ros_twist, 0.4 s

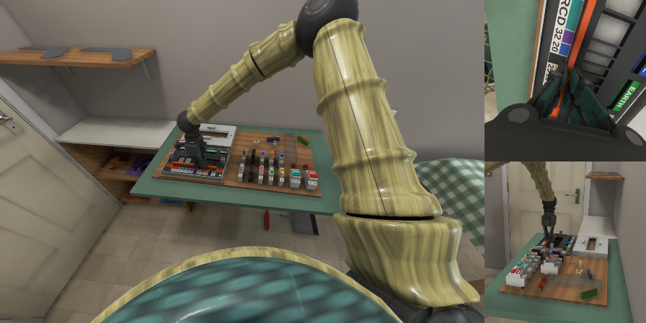R 688 72 62, -1 1 -100, 94 -35 -1, 7. Base. Head -12 46. Camera 129 -17 628, 68 -14 -72, -21 -98 0

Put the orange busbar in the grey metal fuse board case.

twist: {linear: {x: 0.001, y: 0.000, z: -0.022}, angular: {x: 0.00, y: 0.00, z: 0.00}}
gripper: {position: 0.000}
cmd_vel: {linear: {x: 0.000, y: 0.000}, angular: {z: 0.000}}
head: {pan: 0.00, tilt: 0.00}
